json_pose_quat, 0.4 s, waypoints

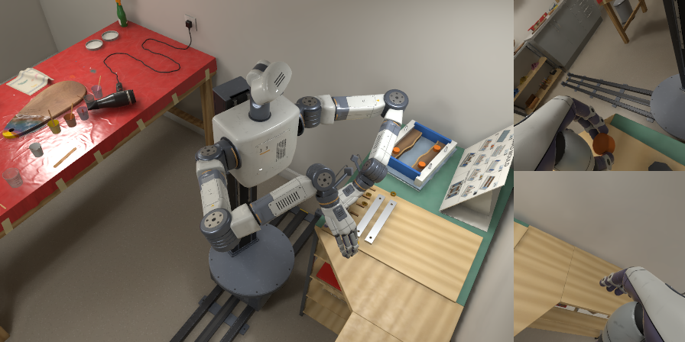R 551 -74 1160, 0 0 -100, 100 0 0, 96, tips 15 -12 123, 21 106 124, 4 106 125, -13 107 122, -28 104 102. L 363 153 925, 0 0 -100, 26 96 0, 23, tips 16 -27 124, 24 -66 125, 6 -66 125, -9 -40 60, -21 -40 54. Base. Camera 994 -742 2296, -53 41 -74, 61 80 1
{"right": {"position": [0.551, -0.074, 1.160], "rotation": [0.001, -0.707, -0.707, 0.000], "gripper": 0.096, "thumb": [0.015, -0.012, 0.123], "index": [0.021, 0.106, 0.124], "middle": [0.004, 0.106, 0.125], "ring": [-0.013, 0.107, 0.122], "little": [-0.028, 0.104, 0.102]}, "left": {"position": [0.363, 0.153, 0.925], "rotation": [0.002, 0.132, 0.991, -0.001], "gripper": 0.023, "thumb": [0.016, -0.027, 0.124], "index": [0.024, -0.066, 0.125], "middle": [0.006, -0.066, 0.125], "ring": [-0.009, -0.040, 0.060], "little": [-0.021, -0.040, 0.054]}, "base": [0.000, 0.000, 0.000]}

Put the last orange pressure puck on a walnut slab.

{"right": {"position": [0.551, -0.073, 1.160], "rotation": [0.000, -0.707, -0.707, 0.000]}, "left": {"position": [0.344, 0.241, 0.935], "rotation": [-0.001, -0.121, 0.993, 0.001], "gripper": 0.009, "thumb": [0.016, -0.038, 0.122], "index": [0.023, -0.060, 0.124], "middle": [0.006, -0.060, 0.123], "ring": [-0.010, -0.041, 0.057], "little": [-0.021, -0.041, 0.051]}}
